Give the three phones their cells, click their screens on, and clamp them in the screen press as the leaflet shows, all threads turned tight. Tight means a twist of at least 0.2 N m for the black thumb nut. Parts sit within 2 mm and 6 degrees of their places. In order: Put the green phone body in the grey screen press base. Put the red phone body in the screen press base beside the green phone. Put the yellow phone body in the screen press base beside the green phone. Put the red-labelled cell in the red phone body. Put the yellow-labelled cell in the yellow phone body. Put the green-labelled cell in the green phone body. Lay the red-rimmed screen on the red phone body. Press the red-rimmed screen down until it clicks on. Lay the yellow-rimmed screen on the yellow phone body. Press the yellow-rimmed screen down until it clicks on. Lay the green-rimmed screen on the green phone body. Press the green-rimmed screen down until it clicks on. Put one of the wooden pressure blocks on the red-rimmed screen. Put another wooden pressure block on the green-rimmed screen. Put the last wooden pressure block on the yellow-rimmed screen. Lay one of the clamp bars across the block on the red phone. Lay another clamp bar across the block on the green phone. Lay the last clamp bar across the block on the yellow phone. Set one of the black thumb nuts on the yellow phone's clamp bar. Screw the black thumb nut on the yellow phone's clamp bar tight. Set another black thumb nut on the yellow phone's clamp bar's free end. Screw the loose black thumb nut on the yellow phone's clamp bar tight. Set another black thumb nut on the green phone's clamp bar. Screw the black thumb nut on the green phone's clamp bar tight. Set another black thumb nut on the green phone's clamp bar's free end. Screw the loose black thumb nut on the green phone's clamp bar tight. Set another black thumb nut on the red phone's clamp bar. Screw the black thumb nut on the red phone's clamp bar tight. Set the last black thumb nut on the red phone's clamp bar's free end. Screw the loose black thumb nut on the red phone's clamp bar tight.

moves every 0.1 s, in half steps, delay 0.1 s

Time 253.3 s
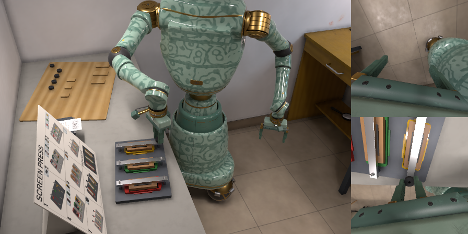C538 R487723504499600499459500591024e447667564 L631807597499600499403499524110e638699647

R500498500500436500500
R500498500500394500500
R500498500500386500500
R500498500500386500500
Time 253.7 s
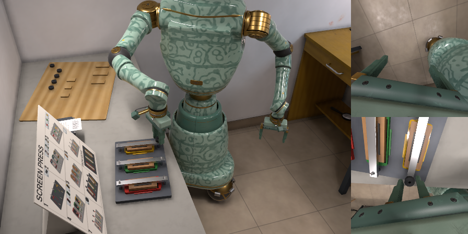C538 R487723503499600499438500579033e447668564 L631807597499600499403499524110e638699647

R500498500500386500500
R499500502500386500500
R500500500500386500500
R500500500499386502500
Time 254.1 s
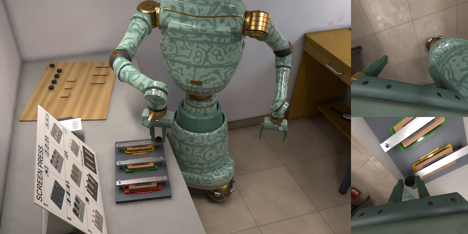C538 R487723503500600499400500496033e448672565 L631807597499600499403499524110e638699647

R502500501499386502500
R499498502501386503500
R500500500501386503500
R500500500500388500500
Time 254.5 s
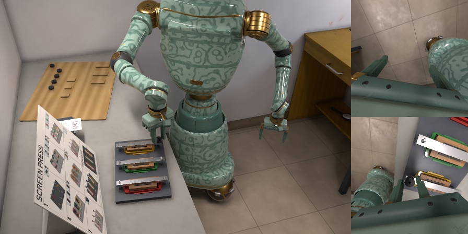C538 R487723504499600499428498430033e449674566 L631807597499600499403499524110e638699647

R502498501500388500500
R499498502500386500500
R500500500499386502500
R500500500499386502500
